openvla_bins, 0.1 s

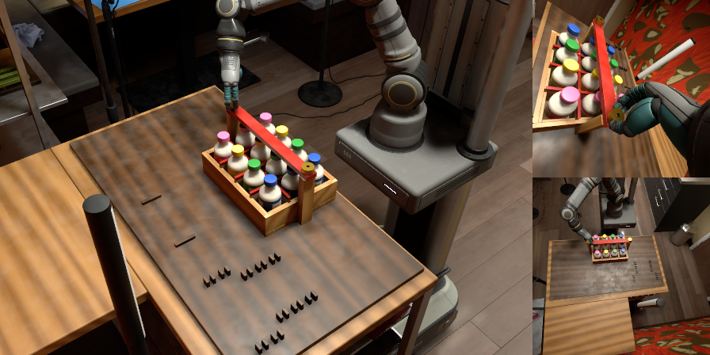R -78 -182 1361, 0 73 68, -11 68 -73, 18, tips 10 24 104, 20 55 105, 5 55 105. Base. Camera 977, 0 -73 -68

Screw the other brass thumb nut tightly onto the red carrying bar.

128 128 128 128 137 136 11 128 128 128 128 128 128 128 128 128 128 128 128
